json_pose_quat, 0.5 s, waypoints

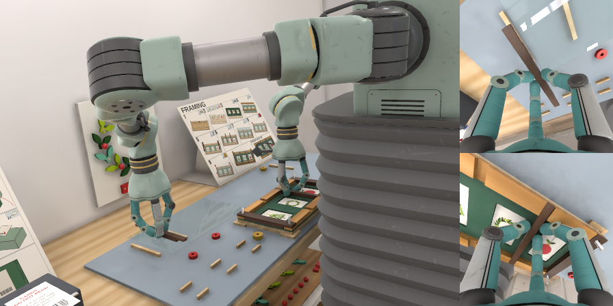R 388 -119 41, -5 9 -100, -1 -100 -9, 16, tips 0 -20 147, 11 9 144, -12 9 145. L 497 297 78, 0 -4 -100, 0 -100 4, 10, tips 0 17 146, 9 -7 145, -8 -8 145. Base. Camera -163 847 492, 59 -75 -28, -80 -59 -9
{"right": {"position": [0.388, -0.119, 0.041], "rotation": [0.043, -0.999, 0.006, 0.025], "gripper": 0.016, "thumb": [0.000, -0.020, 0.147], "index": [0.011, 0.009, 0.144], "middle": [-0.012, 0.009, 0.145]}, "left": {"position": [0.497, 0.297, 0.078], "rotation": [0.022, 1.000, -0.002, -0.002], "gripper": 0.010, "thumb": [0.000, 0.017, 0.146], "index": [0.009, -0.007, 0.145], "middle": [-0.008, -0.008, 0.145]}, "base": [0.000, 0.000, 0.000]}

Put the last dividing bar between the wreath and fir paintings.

{"right": {"position": [0.387, -0.125, 0.069], "gripper": 0.031, "thumb": [0.000, -0.022, 0.147], "index": [0.023, 0.013, 0.147], "middle": [-0.018, 0.011, 0.146]}, "left": {"position": [0.426, 0.150, 0.078], "rotation": [0.061, 0.998, -0.003, -0.003], "gripper": 0.000, "thumb": [0.000, 0.011, 0.144], "index": [0.006, -0.003, 0.143], "middle": [-0.007, -0.004, 0.143]}}
